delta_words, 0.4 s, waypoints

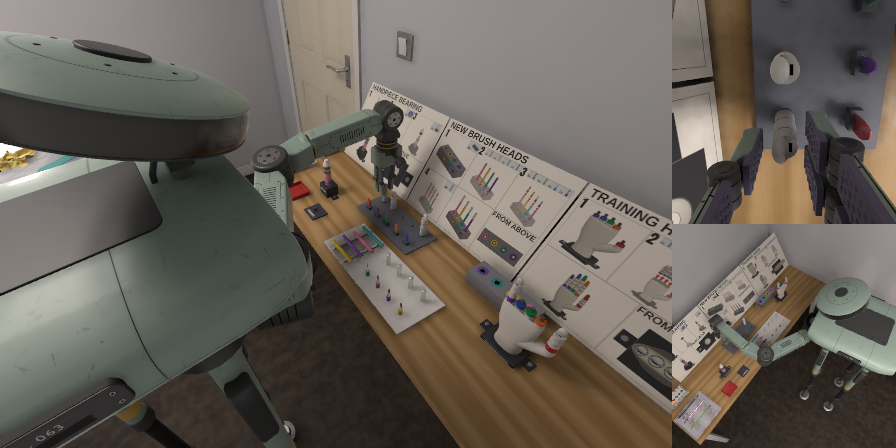R 118 648 902, 0 100 0, -88 0 -48, 30. Base. Camera 723, -5 67 74, 100 7 0

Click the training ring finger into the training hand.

R tipaway 0 close 15 B500500500
